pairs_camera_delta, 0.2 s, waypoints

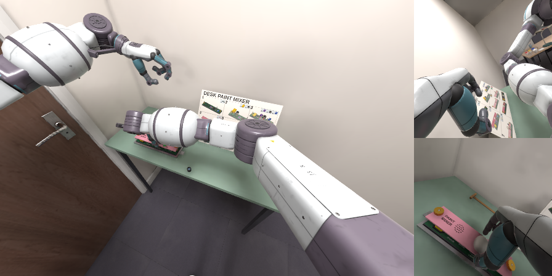R -267 8 783, 0 68 73, 27 -70 66, 36, tips 21 19 153, 21 97 155, 9 54 86. L -181 -232 570, 42 65 64, -90 18 40, 20, tips 24 -30 133, 25 -87 135, 9 -54 92. Base. Head 9 48. Camera 648, 0 -67 -74

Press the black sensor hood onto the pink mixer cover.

R: position x=+0 y=-2 z=-2 grip=-1 thumb thumb_x=+0 thumb_y=+0 thumb_z=+0 index index_x=+0 index_y=-1 index_z=+0 middle middle_x=+0 middle_y=+0 middle_z=+6 | L: position x=+0 y=+0 z=+0 grip=+1 thumb thumb_x=+0 thumb_y=+1 thumb_z=+0 index index_x=+1 index_y=+0 index_z=+0 middle middle_x=+0 middle_y=+0 middle_z=+0 | base forward=+0 left=+0 turn_left=+0.0 | head pan=-0.1 tilt=+0.0
